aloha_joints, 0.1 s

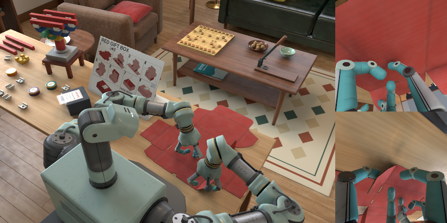R joints 66 32 -74 118 -142 111 138, 412 -71 778, 1 19 -98, 3 98 19, 44, tips 0 -32 133, 25 14 132, -25 15 133. L joints 72 26 -82 94 -130 90 46, 520 41 757, 6 -26 -96, 99 12 3, 9, tips 0 0 145, 16 -10 108, -16 -10 108. Torso joints 263. Base. Camera -249 -412 1806, 59 46 -67, 62 -79 0
[1.263, 0.446, -1.433, 1.635, -2.264, 1.573, 0.809, 0.07, 0.000, 0.000, 0.145, 0.016, -0.010, 0.108, -0.016, -0.010, 0.108, 1.144, 0.551, -1.285, 2.067, -2.485, 1.939, 2.408, 0.31, 0.000, -0.032, 0.133, 0.025, 0.014, 0.132, -0.025, 0.015, 0.133, 0.263, 0.000, 0.000, 0.000]

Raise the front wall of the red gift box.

[1.243, 0.438, -1.440, 1.620, -2.269, 1.559, 0.809, 0.15, 0.000, 0.018, 0.154, 0.016, -0.010, 0.108, -0.017, -0.010, 0.109, 1.136, 0.549, -1.265, 2.040, -2.436, 1.942, 2.387, 0.27, 0.000, -0.033, 0.133, 0.021, 0.012, 0.132, -0.021, 0.012, 0.133, 0.263, 0.000, 0.000, 0.000]
